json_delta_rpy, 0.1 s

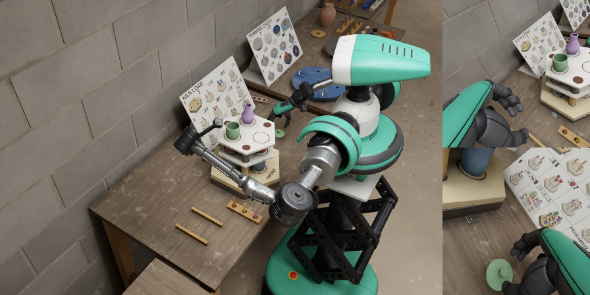R 404 -212 60, 0 1 -100, 86 51 0, 42, tips 15 18 124, 24 75 126, 7 76 126, -10 40 66, -21 39 60. L 378 419 385, -18 -29 -94, -87 50 2, 25, tips 15 -27 125, 24 -67 125, 7 -67 125, -10 -40 66, -21 -40 59. Base. Camera -229 1168 1322, 42 -60 -68, -82 -57 -1

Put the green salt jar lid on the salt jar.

{"right": {"position": {"x": -1.3, "y": 0.2, "z": -4.0}, "grip": 0.37, "thumb": {"thumb_x": -0.1, "thumb_y": 5.4, "thumb_z": 0.0}, "index": {"index_x": 0.0, "index_y": -5.0, "index_z": 0.0}, "middle": {"middle_x": 0.0, "middle_y": -5.0, "middle_z": 0.0}}}
